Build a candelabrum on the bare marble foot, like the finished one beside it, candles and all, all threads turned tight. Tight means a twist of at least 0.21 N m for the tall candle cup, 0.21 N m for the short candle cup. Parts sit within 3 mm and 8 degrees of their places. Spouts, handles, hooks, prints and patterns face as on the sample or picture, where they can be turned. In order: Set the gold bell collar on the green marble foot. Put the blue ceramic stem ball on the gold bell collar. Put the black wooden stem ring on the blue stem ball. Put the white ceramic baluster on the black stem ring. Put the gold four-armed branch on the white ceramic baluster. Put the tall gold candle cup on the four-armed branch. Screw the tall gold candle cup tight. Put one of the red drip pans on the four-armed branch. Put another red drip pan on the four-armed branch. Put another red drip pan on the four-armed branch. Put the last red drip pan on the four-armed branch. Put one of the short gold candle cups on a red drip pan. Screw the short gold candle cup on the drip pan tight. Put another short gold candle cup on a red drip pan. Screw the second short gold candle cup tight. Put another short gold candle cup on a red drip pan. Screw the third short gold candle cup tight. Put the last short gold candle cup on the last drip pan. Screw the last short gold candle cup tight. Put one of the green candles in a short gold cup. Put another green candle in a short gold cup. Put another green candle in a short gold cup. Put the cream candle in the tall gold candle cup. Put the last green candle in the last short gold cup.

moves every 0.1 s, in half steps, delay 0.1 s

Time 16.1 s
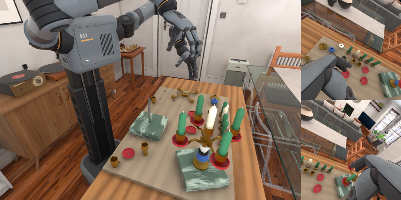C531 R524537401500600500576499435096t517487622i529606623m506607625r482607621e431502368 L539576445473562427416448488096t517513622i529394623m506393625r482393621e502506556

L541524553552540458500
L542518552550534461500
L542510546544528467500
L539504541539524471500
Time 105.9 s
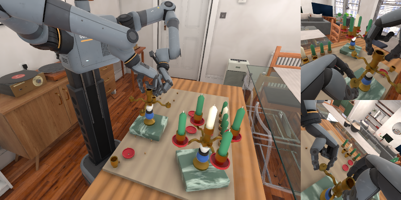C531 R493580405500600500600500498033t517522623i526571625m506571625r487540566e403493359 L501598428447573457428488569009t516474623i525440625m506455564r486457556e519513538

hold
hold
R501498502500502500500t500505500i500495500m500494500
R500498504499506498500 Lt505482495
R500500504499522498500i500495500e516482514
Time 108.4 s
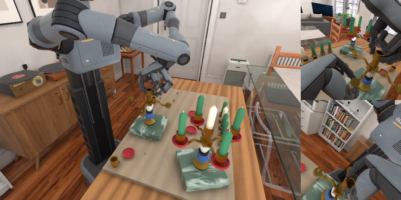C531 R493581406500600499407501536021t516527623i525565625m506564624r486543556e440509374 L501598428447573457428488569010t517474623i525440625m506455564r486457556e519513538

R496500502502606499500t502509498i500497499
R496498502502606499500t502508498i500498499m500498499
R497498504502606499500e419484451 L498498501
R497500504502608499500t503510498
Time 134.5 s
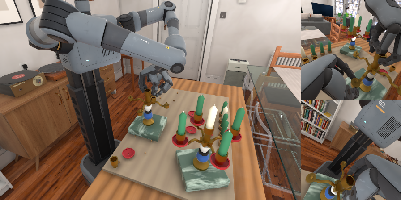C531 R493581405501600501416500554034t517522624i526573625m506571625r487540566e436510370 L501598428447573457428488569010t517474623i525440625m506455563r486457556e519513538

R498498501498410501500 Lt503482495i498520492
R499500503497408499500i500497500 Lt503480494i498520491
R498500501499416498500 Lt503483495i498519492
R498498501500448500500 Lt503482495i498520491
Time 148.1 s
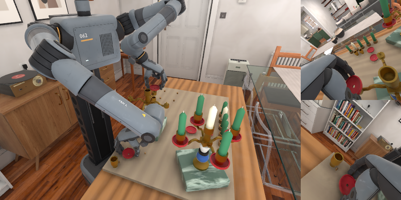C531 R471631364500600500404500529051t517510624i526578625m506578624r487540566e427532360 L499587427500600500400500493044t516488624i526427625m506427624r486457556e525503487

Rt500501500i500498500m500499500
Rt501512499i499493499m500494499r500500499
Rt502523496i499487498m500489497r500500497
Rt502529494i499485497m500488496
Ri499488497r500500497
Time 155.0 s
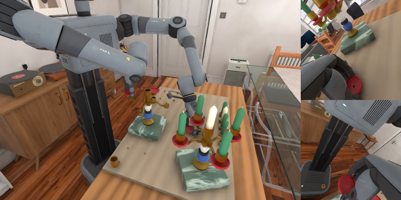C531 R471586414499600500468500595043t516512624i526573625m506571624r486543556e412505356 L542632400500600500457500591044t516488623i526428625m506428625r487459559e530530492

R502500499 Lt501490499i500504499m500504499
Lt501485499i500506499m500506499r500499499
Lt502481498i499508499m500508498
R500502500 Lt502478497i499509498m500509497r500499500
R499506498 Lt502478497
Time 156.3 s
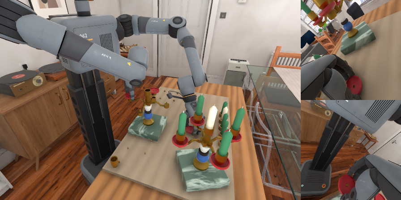C531 R471590414499600500468500595043t516512624i526573625m506571624r486543556e413507356 L542632399500600500458500591044t516488624i526428624m506428624r486457556e530530492

hold
hold
hold
Rt501510499i500494499m500495498 L501478502
R502498499t500502500i500499500m500499500 L498450501
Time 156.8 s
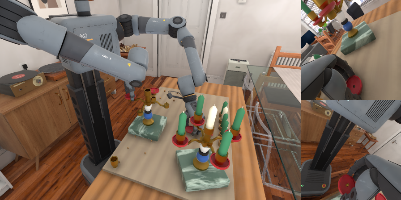C531 R471591414499600500468500595043t516512624i526573625m506571624r486543556e413507356 L542632399500600500458500591044t516488624i526428624m506428624r486457556e530530492

Rt500499500i500501500m500501500 L484424499500502500500
Rt500499500i500501500m500502500 L462412501500504500500
Rt500498500i500502500m500502500 L448408500500506500500
Rt500497500i500502500m500503500 L439408500500506500500
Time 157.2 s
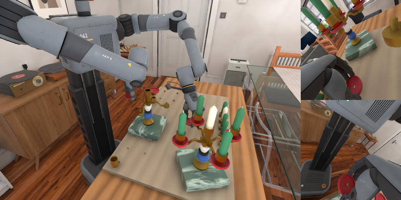C531 R471590414499600500468500595047t517511624i526575625m506573625r486543556e413507356 L539618400500600500459500591044t516488624i526428624m506428624r486457556e530522497

R500498500t500494500i501509500m500510500r500499503 L437408501500506500500
R500492500t500490500i501513500m500515500r500499505 L437410501503508501500
R500472500t500494500m500513500r500499505 L436410501503508501500e489452514
R495456496500496500500t500499500r500499505 L437416501500506500500e488454513
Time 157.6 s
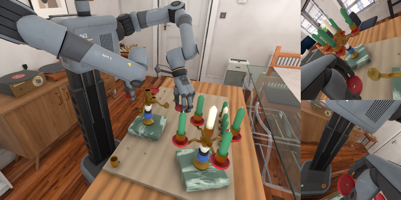C531 R471590414499600500468500595061t516505624i527583625m506582625r487542559e413507356 L526598399500600500463500593044t516488624i526428624m506428624r486457556e529511502

R481466467500476500500r500499505 L451442500500504500500
R463486436500454500500r500499505 L464472500501504502500
R456504414500440500500 L483490497
R453516407500434500500
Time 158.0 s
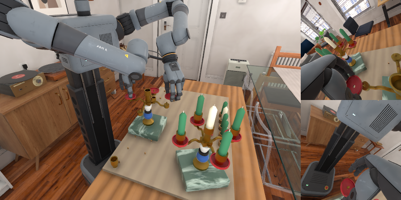C531 R467583407500600500451500587069t517504624i527589625m506589625r487541565e409504355 L515585400500600499467501594044t516488624i526428624m506428624r486457556e527505503

R451520408501434502500
R449520409501434502500e485498497
R449518409498434501500e479490497
R449518409498432501500e473492496
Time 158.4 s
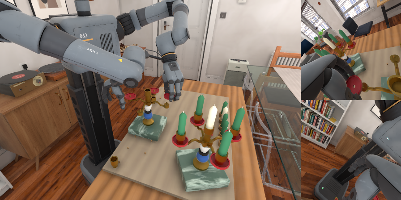C531 R457587387500600501416500554069t517504624i527589625m506589625r487540567e405505354 L515584399500600500467500594044t516488624i526428624m506428624r486457556e527504503

R449518409500432500500e466492495
R449520409500434500500e460492496
R449520409498434501500e455494496
R452518415498438501500e454490499
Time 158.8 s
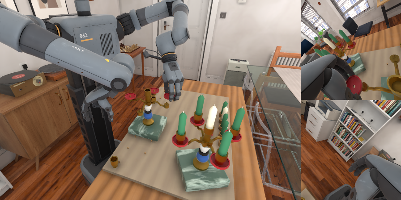C531 R446591367501600501400501507069t517504624i527589625m506589625r487540567e397503353 L515585399500600500467500594044t516488624i526428624m506428624r486457556e527505503

R461512432498450501500e460492500
R473510456498466501500
R488506477498482501500
hold
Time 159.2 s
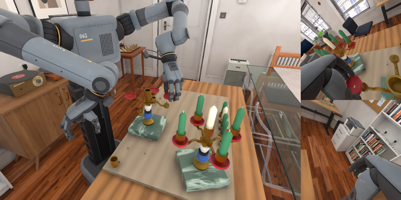C531 R437594352500600500405500470069t517504624i527589625m506589625r487540567e388502353 L514584399500600500467500594044t516488624i526428624m506428624r486457556e527505503

hold
R500500500500500500500
hold
L497500499
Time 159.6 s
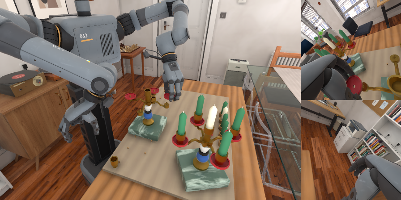C531 R437594351500600500405500468069t517504624i527589625m506589625r487540567e388502353 L515584399500600500467500594044t516488624i526428624m506428624r486457556e527505503

L491506496
L485512492
L485514492
L489512497
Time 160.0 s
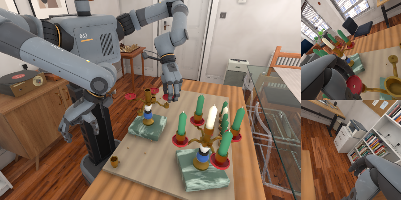C531 R437594351500600500405500468069t517504624i527589625m506589625r487540567e388502353 L513586398500600500467500594044t516488624i526428624m506428624r486457556e527505502

L495506498
L498502501
hold
hold
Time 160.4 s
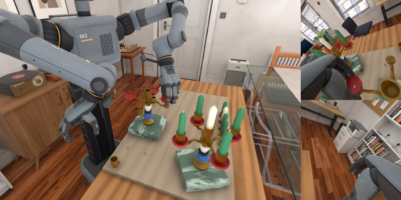C531 R437594351500600500405500468069t517504624i527589625m506589625r487540567e388502353 L511587398500600500467500594044t516488624i526428624m506428624r486457556e527505500

hold
L500504500
L500508500
L502508499
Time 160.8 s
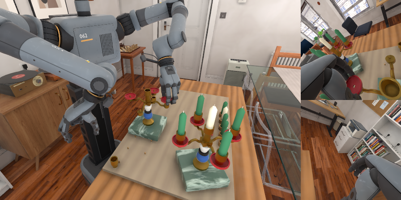C531 R437594351500600500405500468069t517504624i527589625m506589625r487540567e388502353 L511588398500600500467500594044t516488624i526428624m506428624r486457556e527506500

L504508498
L502508499
L500510500
L500514500t501479497i500508499
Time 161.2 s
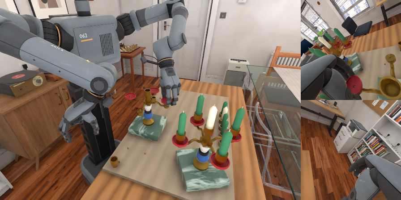C531 R437594351500600500405500468069t517504624i527589625m506589625r487540567e388502353 L512590398500600500467500594044t516488624i526428624m506428624r486457556e527506499

L500512500
L498508501
hold
hold
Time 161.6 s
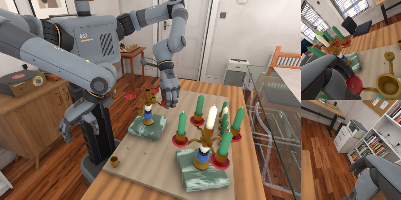C531 R437594351500600500405500468069t517504624i527589625m506589625r487540567e388502353 L512592398500600500467500594044t516488624i526427625m506427624r486457556e528507499

R484500486 Lt501486498i500506499m500507498
R468500469 L500498500t500495500i500502500m500502500
R455500456 Lt500501500i500499500m500499500
R449500452 Lt500501500i500499500m500499500
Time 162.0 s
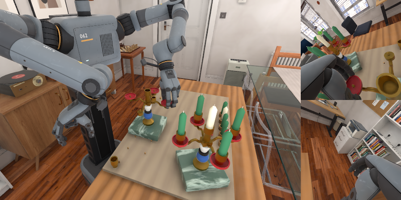C531 R433594347500600500405500468069t517504624i527589625m506589625r487540567e384502353 L512592398500600500467500594045t516488624i526427625m506427625r486457556e528507499

R458500461 Lt500501500i500498500m500498500
R471500474 L500498500t500502500i500498500m500498500
R486498487 Lt500505500i501493500m500493500r500501502
L504494503t501509500i501487500m500487500r500501505
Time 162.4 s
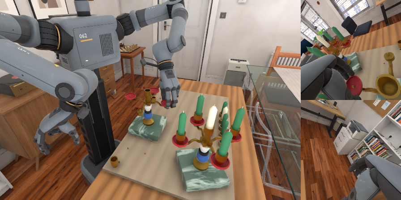C531 R424594339500600500405500468069t517504624i527589625m506589625r487540567e374503353 L511592398500600500467500594050t516491624i526424625m506424625r486457556e528507499

L520484508t501512500i502483500m500483500r500503506
L540478513t501515500i502482500m500482500r500502506
R501500502 L562494511500496500500i501487499m500486499r500501505
L577516506500490500500t500504500r500500504
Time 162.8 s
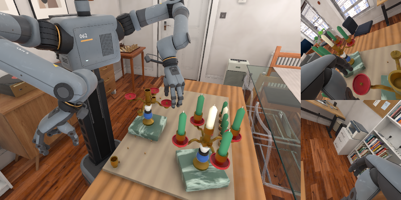C531 R424594339500600500405500468069t517504624i527589625m506589625r487540567e374503354 L518588399500600500467500594085t516506624i528404625m506405625r487460563e528507502

L584540498500486500500i500497500m500497500e505518493
L585554490500484500500
L581562488500482500500
L581562488500480500500
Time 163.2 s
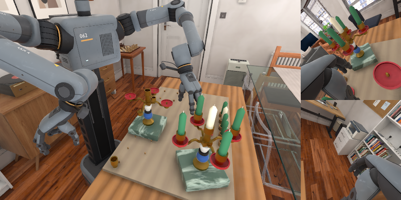C531 R425594339500600500405500468069t517504624i527589625m506589625r487540567e374503353 L536598399500600500457500590091t517507624i529399625m506399625r487460566e529511502

L582560490499482498500
L582560489499482498500
L576560490499484498500
L565560491499486498500
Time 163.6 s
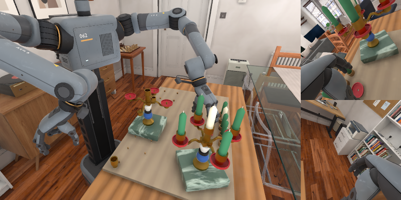C531 R424594339500600500405500468069t517504624i527589625m506589625r487540567e374503353 L554611396500600501445499583091t517507624i529399625m506399625r487460566e530520495

L542552494499490498500
L520540494
L505522497
hold
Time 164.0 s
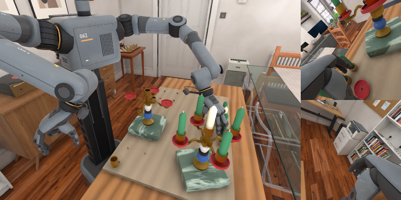C531 R425594339500600500405500468069t517504624i527589625m506589625r487540567e374503353 L562622395500600501440500580091t517507624i529399625m506399625r487460566e530529490

hold
hold
hold
L500518500t500498500i500502500m500502500
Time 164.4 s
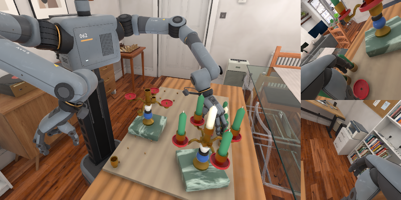C531 R424594339500600500405500468069t517504624i527589625m506589625r487540567e374503353 L561622395501600500440500580091t517507624i529399625m506399625r487460566e530530489

L497538499t500492500i499507500m500508500
L497544499499498503500t500489500i499511500m500511500
L499540498t500490500i499510500m500511500
L500526500500500500500t500490500i499509500m500512500
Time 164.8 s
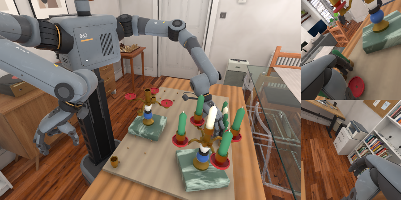C531 R424594339500600500405500468069t517504624i527589625m506589625r487540567e374503353 L561630395499600500440500580073t517498624i528408625m506408625r487460566e529533487

L498514501t500490500i499510500m500512500
Lt500490500i499509500m500512500
Lt500490500i499509500m500507500
Lt500490500i500505500m500506500
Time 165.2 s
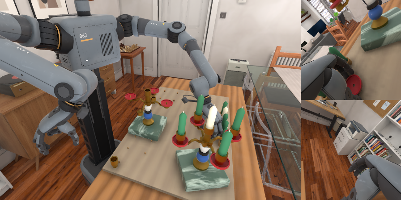C531 R424594339500600500405500468069t517504624i527589625m506589625r487540567e374503353 L561632395500600500440500580052t516489624i527420625m506422625r487460566e529536486

Li499506500
Lt501492499i500505499m500505499r500500499
Lt502481497i499509498m500510497r500500497
Lt502472494i499512497m500514495
Lm500512496r500500497
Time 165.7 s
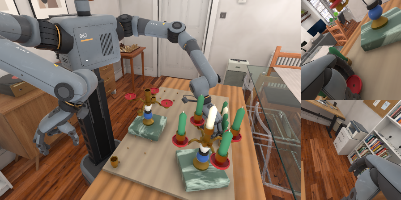C531 R424594339500600500405500468069t517504624i527589625m506589625r487540567e374503353 L561632395499600500440499580045t516487624i526425625m506425625r487460565e529536486

Lt502469493i499515497m500516496r500500497
Lt503471494i499514497m500515496
L501498497t502473494r500500497
L495476498t502476495i499512498m500513496r500500497
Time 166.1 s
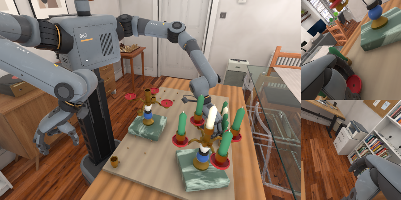C531 R424594339500600500405500468069t517504624i527589625m506589625r487540567e374503353 L561632395499600500440499580043t516486624i526426625m506426625r487460561e529536486

L484448499499498498500t502478496i499511498m500512497
Re500500500 L467424497500496500500t502480497i499509499m500511497r500499498e504434512
L448414495500494500500t502482497m500510497
L441410494500494500500t502483497r500499499
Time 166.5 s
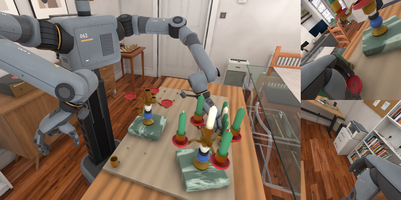C531 R425594339500600500405500468069t517504624i527589625m506589625r487540567e374503353 L557623395500600500439500579044t516486624i526426625m506426625r487460558e529527488

L442412496501494502500t502484498i499508499m500509498r500499499
L444410495501494502500r500499499
L443412493503494501500r500499499
L436416492503494501500r500499499
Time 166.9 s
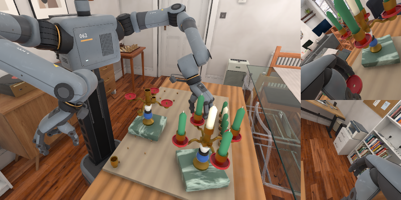C531 R424594339500600500405500468069t517504624i527589625m506589625r487540567e374503353 L545603393500600499435500576044t517487624i526426625m506426625r487458557e529514492

L427422493501494502500
L417436491500492500500
L408450491500492500500
L402468489501494502500e481466467
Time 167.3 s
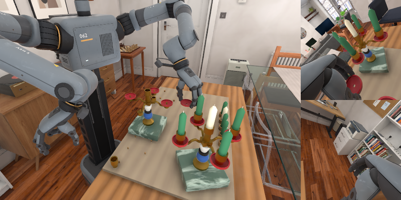C531 R424594339500600500405500468069t517504624i527589625m506589625r487540567e374503353 L529586392500600500431500572044t517487624i526426625m506426625r486457556e526504492

L398480489501494502500
L395492488503494501500
L395498488502494499500
L398500489500494500500
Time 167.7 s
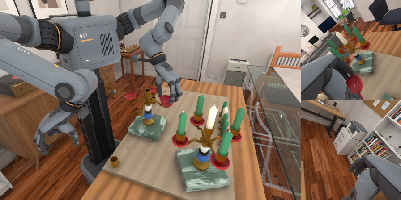C531 R424594339500600500405500468069t517504624i527589625m506589625r487540567e374503353 L507581389499600500427499569044t517487624i526426625m506426625r486457556e522498483

L403502491501494502500
L431512493
L462520497
L487516500
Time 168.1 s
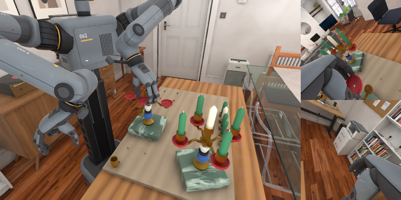C531 R424594339500600500405500468069t517504624i527589625m506589625r487540567e374503353 L488582387499600501425499566044t517487624i526426625m506426625r486457556e516497470

L498506501
Lt500484498i500507498
hold
hold
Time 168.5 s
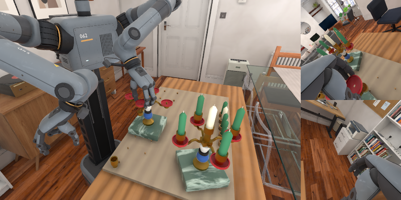C531 R425594339500600500405500468069t517504624i527589625m506589625r487540567e374503353 L486584387499600501425499566044t517487624i526426625m506426625r486457556e515498469

L495506494t502481498i500508499m500510497
L490512489t502479497i499509499m500511497
L491514491
L495510494
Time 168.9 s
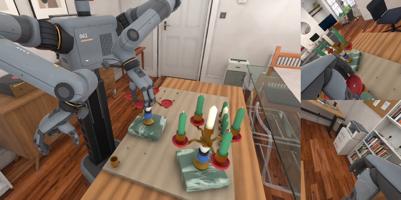C531 R424594339500600500405500468069t517504624i527589625m506589625r487540567e374503354 L485586386499600501425499566044t516486624i526426625m506426625r486457556e515499467

L496506497t502481497
hold
hold
Lt502483498i500508499m500510497
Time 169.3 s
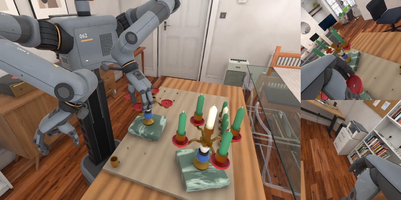C531 R424594339500600500405500468069t517504624i527589625m506589625r487540567e374503353 L484587385499600501425499566044t516486624i526426625m506426625r486457556e514500465

hold
L500502500
L498508501
L501510502t501484498
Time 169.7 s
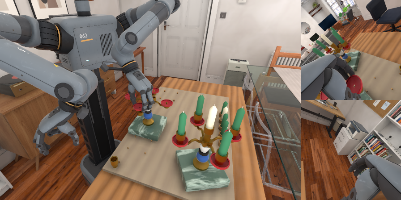C531 R424594339500600500405500468069t517504624i527589625m506589625r487540567e374503353 L484588385499600501425499566044t516487624i526426625m506426625r486457556e514500465

L504508500
L503508501
L500510500
L498512501
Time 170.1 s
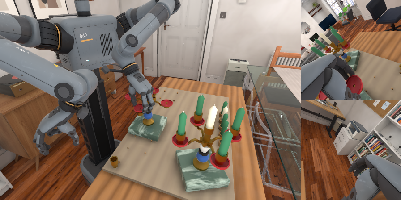C531 R424594339500600500405500468069t517504624i527589625m506589625r487540567e374503353 L484590385499600501425499566044t516487624i526426625m506426625r486457556e514501465

L498512501
L500508500
L500504500
hold
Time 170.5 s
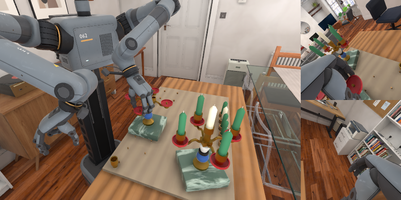C531 R424594339500600500405500468069t517504624i527589625m506589625r487540567e374503353 L484592385499600501425499566044t516487624i526426625m506426625r486457556e514502464

hold
R512500476500476500500t500504500i500496500m500496500 L500498500t501492500i500504500m500505499
R526500455502450499500e505490502 Lt500501500i500501500m500501500
R543500449502430499500t500501500i500501500m500500499e508488503 L502498499i500499500m500499500
R559500457499418498500t500506500i500498500m500497500r500500499e508490503 Lt500501500i500498500m500498500
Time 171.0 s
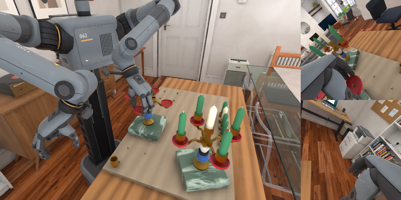C531 R427594334500600501413500451063t517506624i527586625m506587625r487540567e374502354 L484592385499600501425499566046t516488624i526426625m506426625r486457556e514502464

R574502482499412498500t500501500i500499500m500499500r500499500 L500498500t500501500i500497500m500497500
R583504509499410498500t500505500i500497500m500496500r500500499 Lt500502500i500497500m500497500
R579514532499412498500t500499500i500499500m500501500r500500501 Lt500507500i501490500m500490500r500501504
R571526547499412498500m500501500 L501492502t501509500i501487500m500487500r500501505
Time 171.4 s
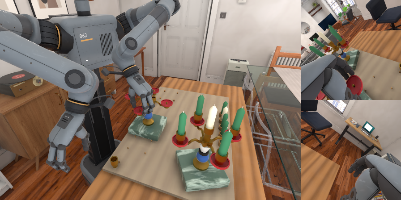C531 R442594330500600501460501409059t517509624i527585625m506585624r487540566e377500354 L484591385499600501425499566050t516490624i526423625m506423625r486457556e514502464

R560540559499410498500i500501500m500501500 L501470502t501506499i501489499r500500506
R548552568501412497500e510506497 L504448503t501501499r500501506
R537560569502418499500e518508495 L523440515t500499500r500501505
R532560562502426499500 L551440530
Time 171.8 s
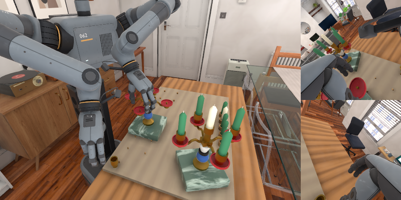C531 R456603341500600500525500403060t517509624i527585625m506586624r487540567e379501353 L485585385499600501425499566070t517497623i527411625m506411625r487458563e515499466

R520556544501450497500 L575448541r500501502
R510546524501476497500 L587456548500498500500i500501500
R505526511 L587462552
R501508502500498500500 L585464556500500500500e514492598
